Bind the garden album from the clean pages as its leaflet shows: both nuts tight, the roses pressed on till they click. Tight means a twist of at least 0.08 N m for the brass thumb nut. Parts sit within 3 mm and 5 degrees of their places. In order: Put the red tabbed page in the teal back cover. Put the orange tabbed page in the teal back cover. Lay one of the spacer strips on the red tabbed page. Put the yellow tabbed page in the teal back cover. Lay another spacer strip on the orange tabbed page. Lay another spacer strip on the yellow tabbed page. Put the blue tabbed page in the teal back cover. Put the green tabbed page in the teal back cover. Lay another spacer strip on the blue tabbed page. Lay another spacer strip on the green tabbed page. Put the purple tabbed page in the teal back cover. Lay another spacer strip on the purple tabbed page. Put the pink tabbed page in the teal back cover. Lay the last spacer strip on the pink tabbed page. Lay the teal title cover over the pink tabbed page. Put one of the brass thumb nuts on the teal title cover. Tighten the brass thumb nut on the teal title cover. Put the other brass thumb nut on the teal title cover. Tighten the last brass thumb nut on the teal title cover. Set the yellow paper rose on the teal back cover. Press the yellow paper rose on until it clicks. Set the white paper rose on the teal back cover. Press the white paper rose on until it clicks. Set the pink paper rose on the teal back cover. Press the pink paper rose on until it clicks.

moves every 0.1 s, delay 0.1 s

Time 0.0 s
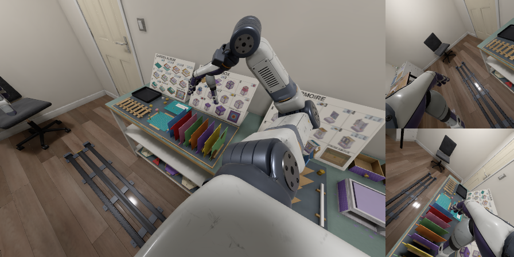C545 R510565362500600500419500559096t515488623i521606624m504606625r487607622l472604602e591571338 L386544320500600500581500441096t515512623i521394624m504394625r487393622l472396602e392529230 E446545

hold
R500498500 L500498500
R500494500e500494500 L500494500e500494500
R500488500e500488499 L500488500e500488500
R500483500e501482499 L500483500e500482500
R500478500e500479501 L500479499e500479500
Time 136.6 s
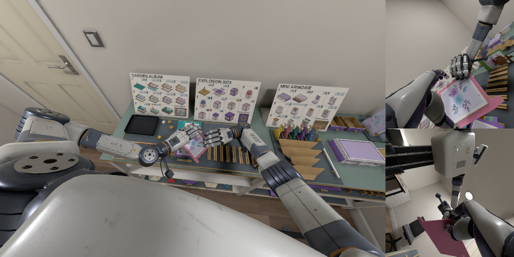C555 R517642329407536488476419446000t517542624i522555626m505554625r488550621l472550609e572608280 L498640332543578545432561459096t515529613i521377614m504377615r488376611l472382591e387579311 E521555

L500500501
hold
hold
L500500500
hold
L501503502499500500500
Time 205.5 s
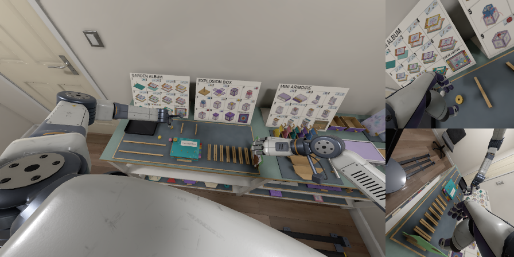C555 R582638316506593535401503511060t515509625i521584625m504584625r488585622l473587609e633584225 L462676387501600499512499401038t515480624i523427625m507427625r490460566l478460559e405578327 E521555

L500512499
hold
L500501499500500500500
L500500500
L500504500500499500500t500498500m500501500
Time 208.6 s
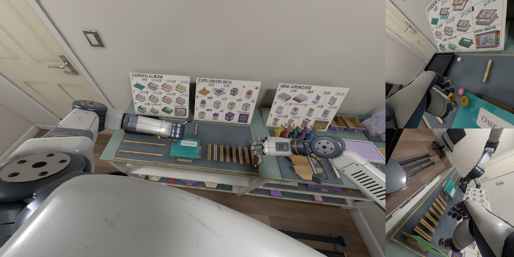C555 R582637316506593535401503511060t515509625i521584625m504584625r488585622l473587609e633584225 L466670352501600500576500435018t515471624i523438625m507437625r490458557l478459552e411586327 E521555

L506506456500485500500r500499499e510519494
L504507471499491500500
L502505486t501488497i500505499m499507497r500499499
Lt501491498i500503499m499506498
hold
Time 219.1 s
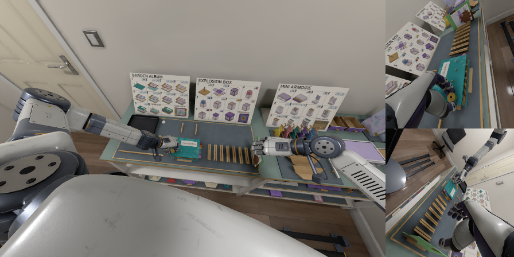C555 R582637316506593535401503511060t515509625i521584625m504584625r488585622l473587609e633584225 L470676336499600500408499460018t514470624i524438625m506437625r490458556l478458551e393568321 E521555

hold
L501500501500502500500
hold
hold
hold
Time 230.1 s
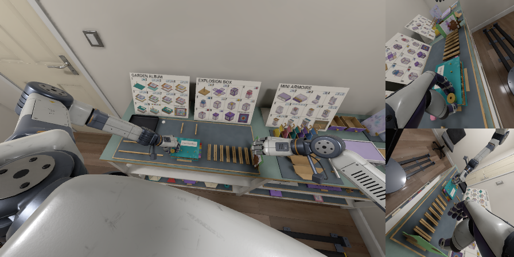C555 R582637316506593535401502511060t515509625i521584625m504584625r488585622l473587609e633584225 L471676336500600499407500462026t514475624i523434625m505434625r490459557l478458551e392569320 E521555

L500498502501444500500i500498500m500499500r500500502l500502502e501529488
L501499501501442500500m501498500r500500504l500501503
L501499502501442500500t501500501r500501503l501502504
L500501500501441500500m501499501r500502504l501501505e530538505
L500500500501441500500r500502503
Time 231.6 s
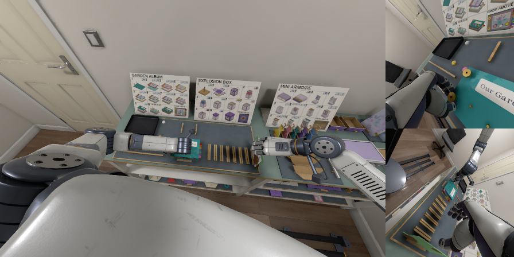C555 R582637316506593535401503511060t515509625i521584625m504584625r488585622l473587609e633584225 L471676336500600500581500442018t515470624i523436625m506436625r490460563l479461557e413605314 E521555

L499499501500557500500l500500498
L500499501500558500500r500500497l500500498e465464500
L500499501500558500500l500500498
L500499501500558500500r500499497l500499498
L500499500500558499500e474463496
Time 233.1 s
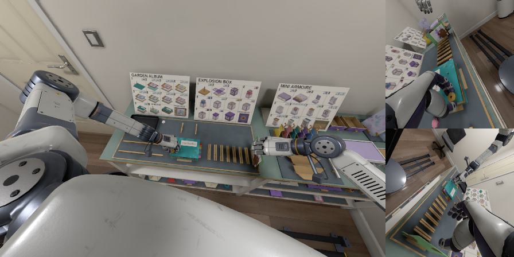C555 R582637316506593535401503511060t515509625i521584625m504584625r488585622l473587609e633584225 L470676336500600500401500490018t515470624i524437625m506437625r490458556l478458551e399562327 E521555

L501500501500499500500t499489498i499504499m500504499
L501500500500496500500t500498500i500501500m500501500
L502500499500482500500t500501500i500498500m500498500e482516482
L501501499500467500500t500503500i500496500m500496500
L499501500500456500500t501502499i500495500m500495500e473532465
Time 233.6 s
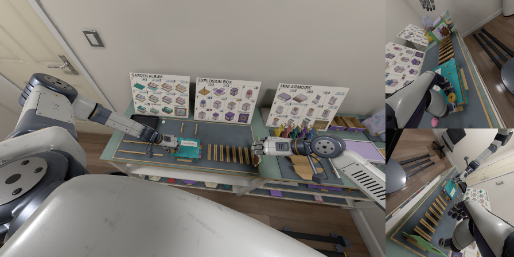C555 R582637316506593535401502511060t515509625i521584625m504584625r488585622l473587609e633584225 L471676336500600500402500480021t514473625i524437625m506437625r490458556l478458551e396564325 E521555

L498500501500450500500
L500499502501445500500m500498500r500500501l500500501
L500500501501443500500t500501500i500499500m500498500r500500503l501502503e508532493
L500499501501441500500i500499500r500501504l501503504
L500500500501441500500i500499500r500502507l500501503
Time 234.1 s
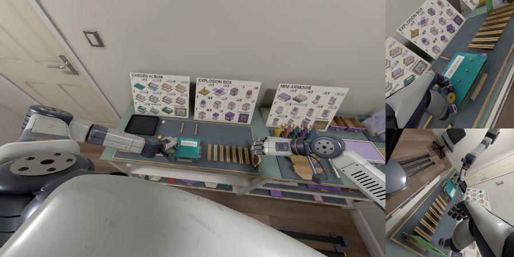C555 R582637316506593535401502511060t515509625i521584625m504584625r488585622l473587609e633584225 L470676336500600499454499411028t515475624i524432625m506431625r490458557l478459552e390581313 E521555

L500500499501441500500i500499500r500501505l500500502e533538505
L500501499500441501500m501500500l500500502
L500500499500441501500t500496500i500504500m501504500r500500503l501501504
L500501499500441501500e537535498
L500500499500449501500i500504500m500504500
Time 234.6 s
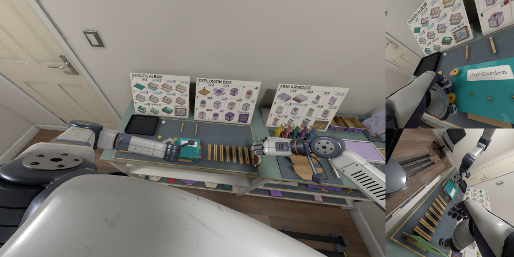C555 R582637316506593535401503511060t515509625i521584625m504584625r488585622l473587609e633584225 L471676337501600500554499416028t515475624i524432625m506431625r490459564l478461557e406599314 E521555

L500500499499471501500t500501500i500504500m500504500l500500501
Li500504500m500505500
L500501499500500501500t500499500i500499500m500501500
L500500500500508501500t501487497i499504498m499505497r500500498l500500499
L501500500500526500500t502476492i498510496m499510495r500500497l501500497
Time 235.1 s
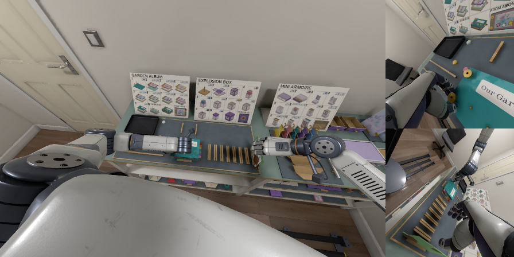C555 R582637316506593535401503511060t515509625i521584625m504584625r488585622l473587609e633584225 L470676336500600500586500448022t515474624i524437625m507436626r490460566l479461559e414606313 E521555

L500500500500542500500t502480494i499509497m499509496r500500497e476476506
L499500500500550500500t502481494i499510498m500509497r500500497l501499497
L500499501500551500500t502479493i499511497m500510496r500500497
L500499501500551499500t502475491i498512496m500511495r500500497l500500498e468467498
L500500500500551499500t502472489i498513495m500513494r500500497l500500498
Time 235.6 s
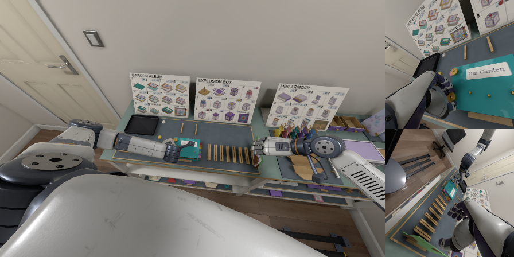C555 R582637316506593535401503511060t515509625i521584625m504584625r488585622l473587609e633584225 L471676336499600500532500405017t515470624i524438625m506437625r490460562l479460555e402596315 E521555

L500500500500551499500l500500498
L500500500500551500500r500499497l500499498e477468497
L500499500500551500500l500499498
L500500500500551499500
L500500500499549499500t504472489r499499499l500499499e498473510
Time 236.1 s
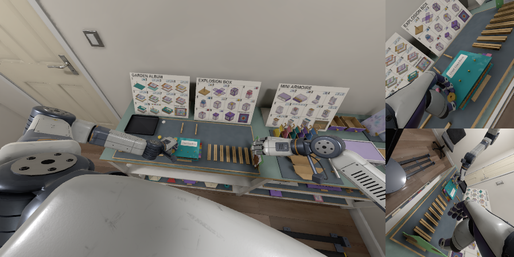C555 R582637316506593535401503511060t515509625i521584625m504584625r488585622l473587609e633584225 L470676336499600500445500417017t514470624i524438625m507437624r490459557l479459552e390579313 E521555

L501500500499547499500
L502500500499543499500
L502500499500541499500t500473489m499511495r500499499
L501499500500531500500
L500499500500511501500
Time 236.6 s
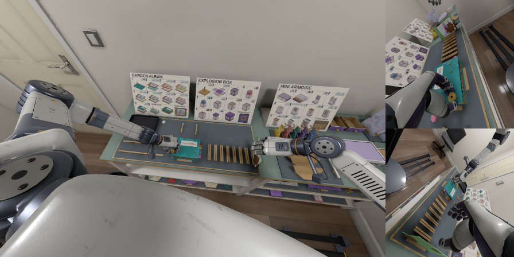C555 R582637316506593535401503511060t515509625i521584625m504584625r488585622l473587609e633584225 L471676336501600500402501482016t520470624i524438625m506439624r490458556l478458551e397564325 E521555

L500500500499498501500t496473489
L500500500500496500500
Lt494473489r500499500
hold
hold
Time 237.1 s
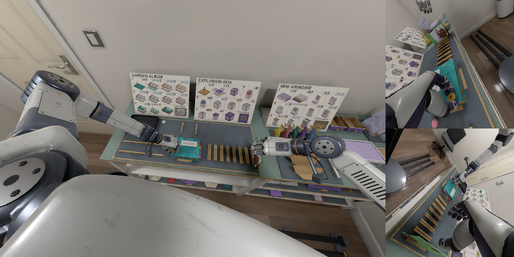C555 R582637316506593535401503511060t515509625i521584625m504584625r488585622l473587609e633584225 L470676336500600500401500490016t520469623i524438624m506438624r490457556l478458551e399562328 E521555

hold
L501499500t496486496i499506498m500506498
Lt501500500i500500501m500501500
L501497500t500502500i500498500m500498500
L500495501499500500500t500500499i500500499m500499500
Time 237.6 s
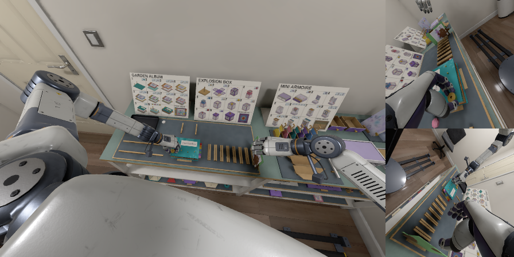C555 R582637316506593535401503511060t515509625i521584625m504584625r488585622l473587609e633584225 L470676336500600500401500490018t520471624i524437625m505437625r490457556l478458551e399562327 E521555

L497488504499497500500t499501499i500498499m500498499
L492483510500492500500t499503500i500496500m500496500
L483487519500482500500t497506501i500493501m500494501r500502503l500501501
L476494527500473500500t497505501m501495501r500501503l501502505
L473499530500468500500t497503501m501497501r500502507l500501504
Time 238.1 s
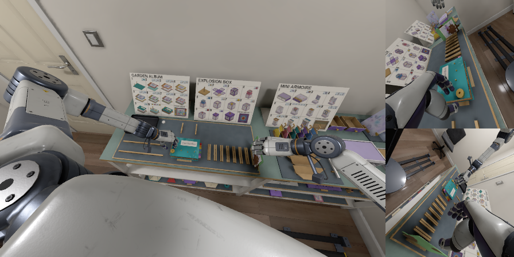C555 R582637316506593535401502511060t515509625i521584625m504584625r488585622l473587609e632584225 L466670342500600500404500472029t518476624i524431625m506431625r490458558l478459552e395558325 E521555

L474500529500467500500t498501500i499498500r500500504l500501503
L476500527500467500500m500499500r500500503l500500502
L477500527501466500500t499500500r500500502e488512483
L477500527501466500500r500500502l501500502
L477500527501467500500r500500502
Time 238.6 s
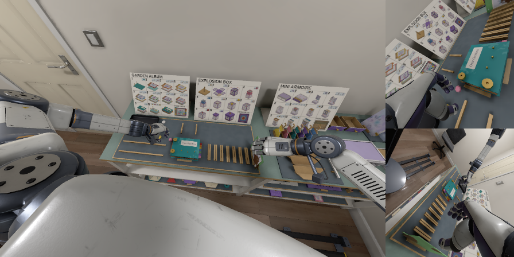C555 R582637316506593535401502511060t515509625i521584625m504584625r488585622l473587609e633584225 L453670357500600500436500423033t516477624i523429625m506429625r490459564l478460557e384564312 E521555

L478507525500467500500l500500502
L481515522500469500500r500501501
L489522514501474501500r500501501
L496524506501481501500l501501501
L501517500500490500500
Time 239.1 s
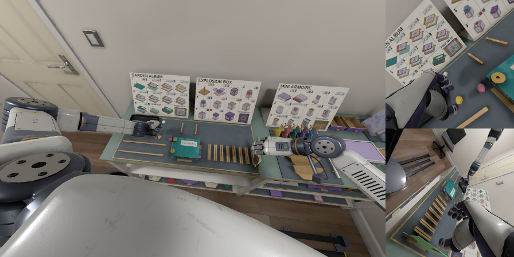C555 R582637316506593535401503511060t515509625i521584625m504584625r488585622l473587609e633584225 L444677367500600500484500401033t515477624i523429625m506429625r490460566l478460559e386571312 E521555

L501506500500497500500
hold
hold
L500510499
L500520500
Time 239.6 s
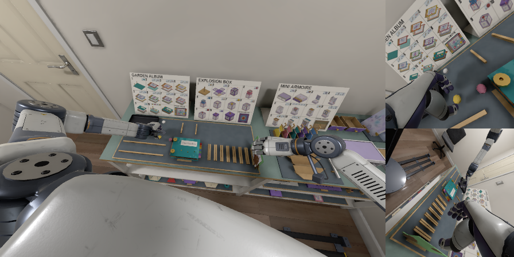C555 R582637316506593535401503511060t515509625i521584625m504584625r488585622l473587609e633584225 L444680367500600500490500401033t515477624i523429625m506429625r490460566l479461560e388574314 E521555

L501519500
L501510500e506504504
hold
L500501500t500494500i500505500m500506500
Lt500489500i500511500m500511500
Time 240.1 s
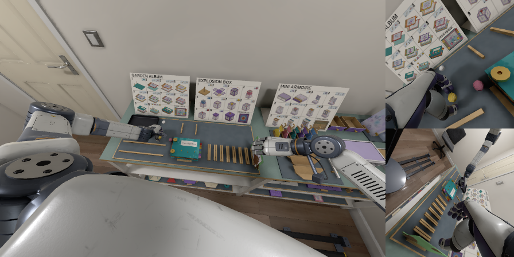C555 R582637316506593535401503511060t515509625i521584625m504584625r488585622l473587609e633584225 L444686367500600500489500401033t515477624i523429625m506429625r490460566l479461560e391578315 E521555

Lt500498500i501500500m500501500
Lt500494499i500502500m500502499r500500498l500499498
Lt500499499r499500500l500499500
Lt500495499i499505500m500505500r500500499l500500499
Lt500496499m500504499r500500497l500500498
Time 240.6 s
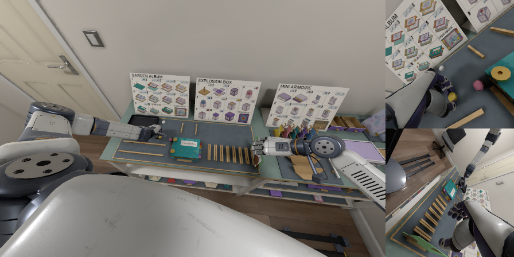C555 R582637316506593535401503511060t515509625i521584625m504584625r488585622l473587609e633584225 L444686367500600500489500401019t516469624i524435625m506436625r490460565l479461559e391578315 E521555

Lt500497500i500502500m500502500
L500499500t500497499r500500497l500500497
L500496500t500496499m500502499r500499498l500499498
L500492500i500502499m500503499
L501483499r500499499
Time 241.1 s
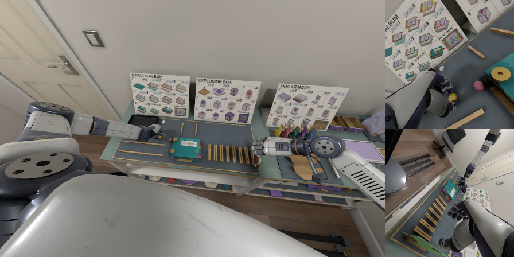C555 R582637316506593535401503511060t515509625i521584625m504584625r488585622l473587609e633584225 L444685367500600500489500401017t516469624i524437626m506437625r490459561l478460555e391578315 E521555

L504474497
L517467491
L532467484t500496499
L545478477r500500499l501500499
L552491473t500495499m500503499e520513516
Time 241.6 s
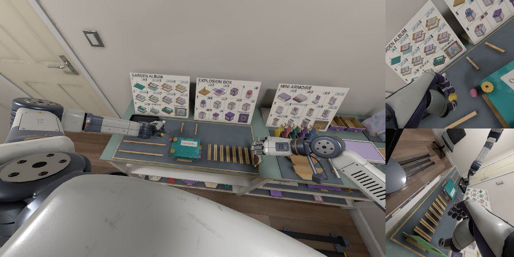C555 R582637316506593535401503511060t515509625i521584625m504584625r488585622l473587609e633584225 L453671362500600500490500401016t516469624i524437625m506437625r490459561l478460555e388572314 E521555

L556499471r500499499e529520520
L556500472e534523520
L556501471r500499499e537526518
L555501470e541528516
L555501470e545528514
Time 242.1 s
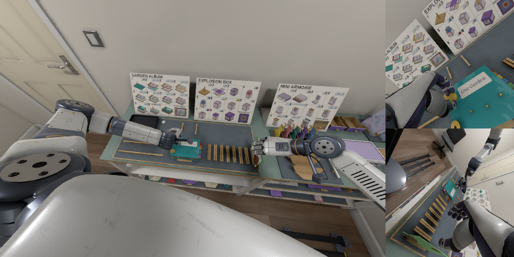C555 R582637316506593535401503511060t515509625i521584625m504584625r488585622l473587609e633584225 L481670348500600500489500401016t516469624i524437625m506437625r490458559l479460554e402582323 E521555

L553502473e546527511
L543505478e540523506
L530508484e530517502
L515506492
hold
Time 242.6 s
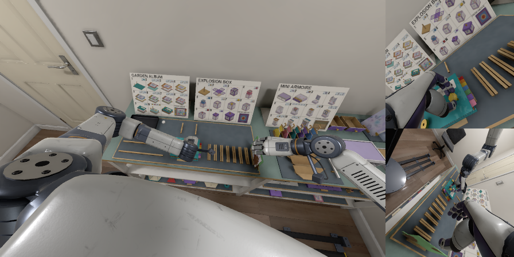C555 R582637316506593535401503511060t515509625i521584625m504584625r488585622l473587609e632584225 L503672336500600500490500401016t516469624i524437625m506437625r490458559l479460554e422595327 E521555

hold
hold
hold
hold
L500502500
L499504500
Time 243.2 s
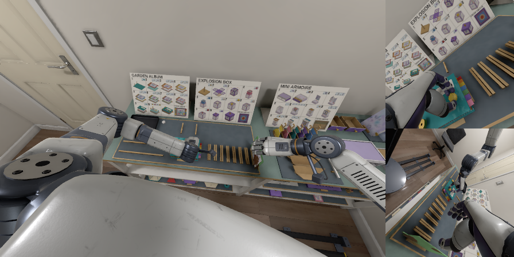C555 R582637316506593535401502511060t515509625i521584625m504584625r488585622l473587609e633584225 L503673336500600500489500401016t516469624i524437625m506437625r490458559l479460554e424595327 E521555

L499506500
L499505500
L500505500
L500504500
L500503500
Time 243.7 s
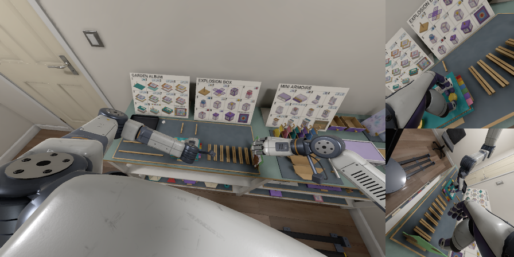C555 R582637316506593535401503511060t515509625i521584625m504584625r488585622l473587609e633584225 L503675336500600500489500401016t516469624i524437625m506437625r490458559l479460554e424596327 E521555

hold
hold
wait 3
L499500500
hold
hold
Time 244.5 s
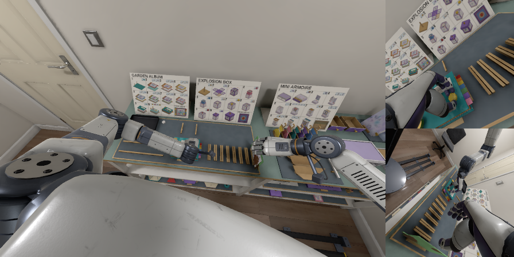C555 R582637316506593535401503511060t515509625i521584625m504584625r488585622l473587609e633584225 L503676336500600500489500401016t516469624i524437625m506437625r490458559l479460554e424597327 E521555

hold
Lm500504499l500500499
Lt500498500i500501500m500502500
L500499500t500501500i500499500m500499500l500500501
Lt500502500i500497500m500497500l500500501
L500498500t500504500i500495500m500495500
L500496500t500505500m500495500r500500501
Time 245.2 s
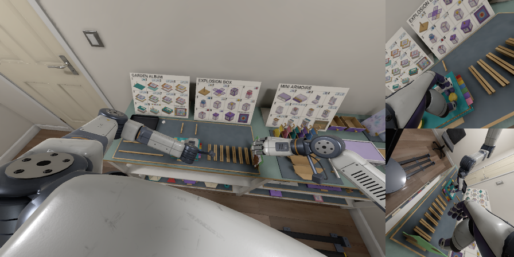C555 R582637316506593535401503511060t515509625i521584625m504584625r488585622l473587609e633584225 L503676336500600500489500401019t516470624i524436625m507436625r490458559l479460554e424597327 E521555

L500493500r500502503l501501502
L499492499i500499500r500502503l501502503
L498493497t500501500i500499500m500499500r500502503
L496495492r500500502l500500502
L495498488r500500502l500500502
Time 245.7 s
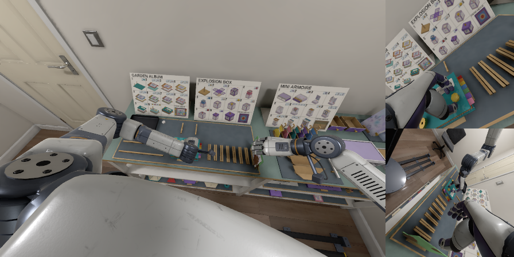C555 R582637316506593535401503511060t515509625i521584625m504584625r488585622l473587609e633584225 L502673335500600500489500401028t515475624i524431625m507431625r491460562l479461557e423596327 E521555

L494501489r500500502
L496503492t500501500r500500502
L498504496l500499501
L499504498
L500504500e502499502
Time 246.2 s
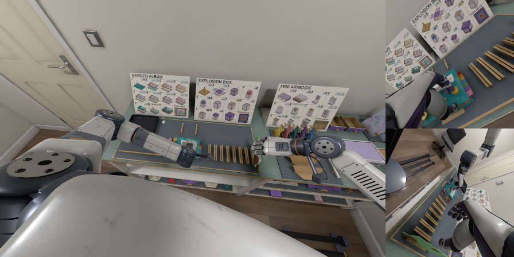C555 R582637316506593535401503511060t515509625i521584625m504584625r488585622l473587609e633584225 L500673331500600500489500401029t515475624i524431625m507431625r491460565l479461559e421597325 E521555

L500505500
L500505500
hold
L499504499i500498501
hold
L499503499i500497501
L499501499i500497501
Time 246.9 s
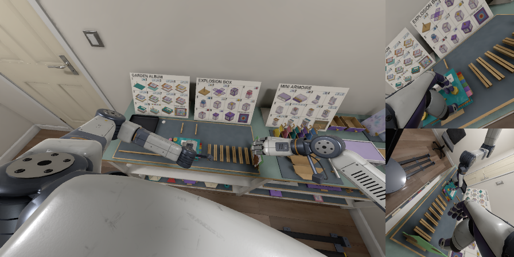C554 R582637316506593535401503511060t515509625i521584625m504584625r488585622l473587609e633584225 L500673331501600501489501401029t515476624i523432625m507431625r491460566l479461560e422597326 E521555

L498497501t500502500i500495501m500498500
L492493509i500495501
L484490520i500498500
L473493534i500501500
L464497545i500502499e468472499
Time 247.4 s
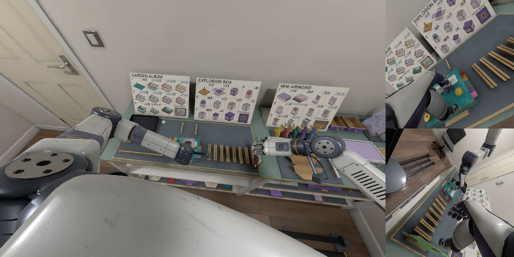C555 R582637316506593535401502511060t515509625i521584625m504584625r488585622l473587609e633584225 L497671334500600500489500401034t515477624i523427626m507429626r491460566l479461560e417594326 E521555

L460500551e469471498
L460500552e472474496
L459500552e476479494
L459499552e480480495
L459499551e485483496
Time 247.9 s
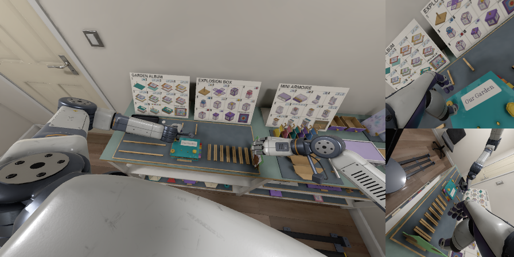C555 R582637316506593535401502511060t515509625i521584625m504584625r488585622l473587609e633584225 L477670360500600500489500401033t515478624i523429625m507429626r491460566l479461560e403580324 E521555

L460499551e489486497
L459500552e494487500
L459501552
L461504550
L464510546
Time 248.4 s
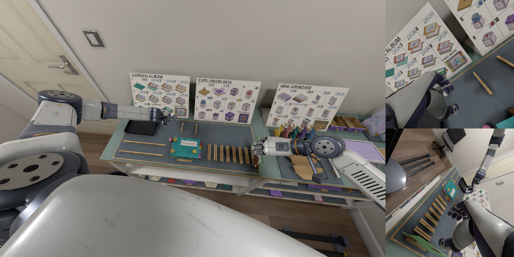C555 R582637316506593535401503511060t515509625i521584625m504584625r488585622l473587609e633584225 L456671387500600500489500401033t515478624i523429625m507429626r491460566l479461560e398573324 E521555

L477520529
L490527512
L499521501
hold
hold
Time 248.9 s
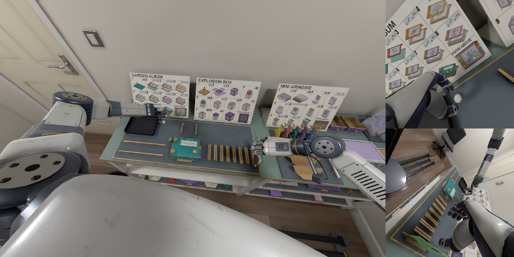C555 R582637316506593535401503511060t515509625i521584625m504584625r488585622l473587609e633584224 L446680400500600500489500401034t515478624i523429625m507429626r491460566l479461560e403577326 E521555

L500500499
L500502500
L502511500
L503519500
L503518500
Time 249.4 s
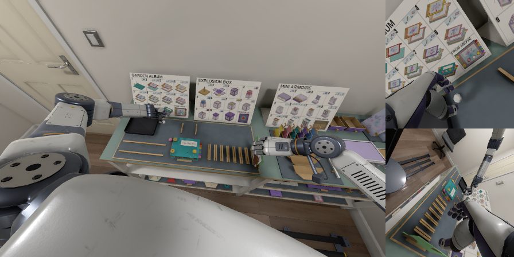C555 R582637316506593535401503511060t515509625i521584625m504584625r488585622l473587609e633584225 L446681400500600500489500401034t515478624i523429625m507429626r491460566l479461560e404579326 E521555

L501510501
hold
L499501500t500495500i500505500m500506500
Lt500499500i500501500m500501499
Lt500494499i500502500m500503499r500500498l500500498
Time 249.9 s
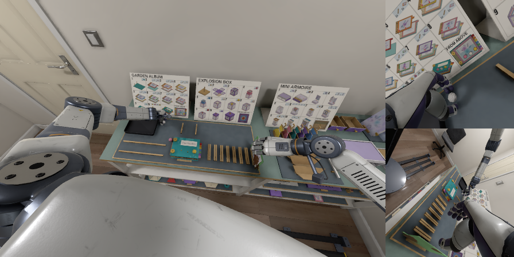C555 R582637316506593535401503511060t515509625i521584625m504584625r488585622l473587609e633584225 L447686400500600500489500401031t515477624i523430625m507430626r491460566l479461560e407583326 E521555

Lt500496500i500504500m500505500r499500500l500501500
Li500504500m500504500
Lt500498500i500504500m500504500l500500501
Lt500497500i500504500m500504500r500500501
Lt500497500i500504500
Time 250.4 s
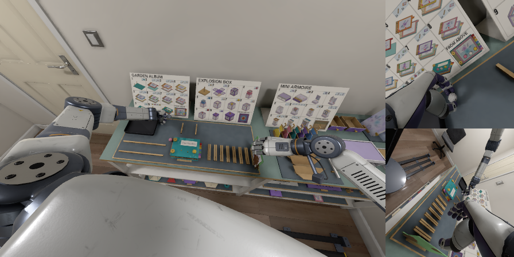C555 R582637316506593535401503511060t515509625i521584625m504584625r488585622l473587609e633584225 L447686400500600500489500401020t515471624i523435625m507436625r490460566l478461559e407583326 E521555

Lt500501500i500501500m499500500
Lt500496499m500501499r500500499l501500499
L500500500t500495499i500501500m500502499r500500497l501500497
L500497500t500494499i500502499m500503499
L500492500i500503499r500500497l500500497
L500482500m500504499r500500497e492486501
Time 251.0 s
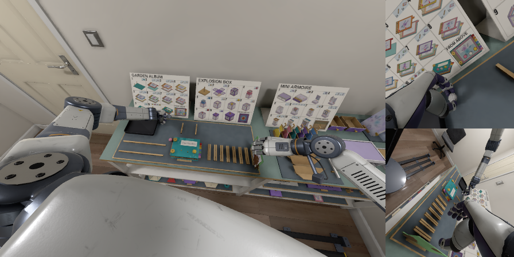C555 R582637316506593535401503511060t515509625i521584625m504584625r488585622l473587609e633584225 L447686400500600500489500401017t515469624i524438625m506437625r490460564l479461557e407582326 E521555

L503473497l500499498e488479501
L512467484r500499498
L521467470
L529478460
L533491454r500499499l500500499
